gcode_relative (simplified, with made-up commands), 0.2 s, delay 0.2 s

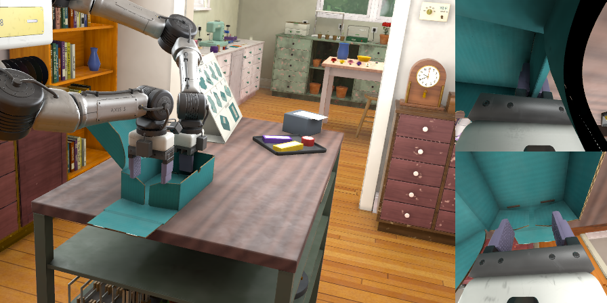R 488 -42 942, 1 0 -100, 100 0 1, 69. L 493 187 891, 0 0 -100, 2 100 0, 9. Base. Camera 966 -1057 1371, -26 91 -31, 95 30 8

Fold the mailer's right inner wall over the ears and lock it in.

T1 G91 G1 X0.0 Y0.0 Z0.0 A0.0 B0.0 C0.0 S70.2
T2 G91 G1 X0.1 Y0.1 Z-2.7 A0.0 B0.0 C0.0 S7.6
